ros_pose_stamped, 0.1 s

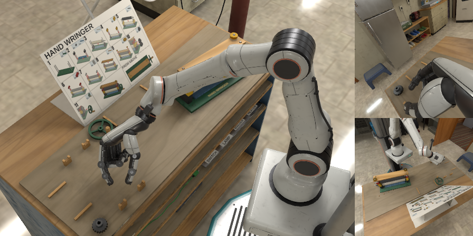R 573 220 107, -29 71 -64, 96 24 -17, 17, tips 22 39 177, 31 93 179, 1 61 105, -15 57 94, -31 55 85. Camera 212 754 1172, 20 -59 -78, -94 -33 1
pose: {position: {x: 0.5726, y: 0.2201, z: 0.1072}, orientation: {x: -0.585, y: -0.692, z: -0.196, w: 0.375}}
gripper: {position: 0.0165}
thumb: {thumb_x: 0.0216, thumb_y: 0.0395, thumb_z: 0.1767}
index: {index_x: 0.0306, index_y: 0.0934, index_z: 0.1785}
middle: {middle_x: 0.0009, middle_y: 0.0613, middle_z: 0.1051}
ring: {ring_x: -0.0145, ring_y: 0.0574, ring_z: 0.0940}
little: {little_x: -0.0307, little_y: 0.0551, little_z: 0.0847}

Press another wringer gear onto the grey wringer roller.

pose: {position: {x: 0.5917, y: 0.2626, z: 0.0957}, orientation: {x: -0.529, y: -0.744, z: -0.197, w: 0.358}}
thumb: {thumb_x: 0.0215, thumb_y: 0.0391, thumb_z: 0.1764}
index: {index_x: 0.0290, index_y: 0.0937, index_z: 0.1785}
middle: {middle_x: 0.0006, middle_y: 0.0619, middle_z: 0.1052}
ring: {ring_x: -0.0143, ring_y: 0.0567, ring_z: 0.0940}
little: {little_x: -0.0299, little_y: 0.0550, little_z: 0.0846}
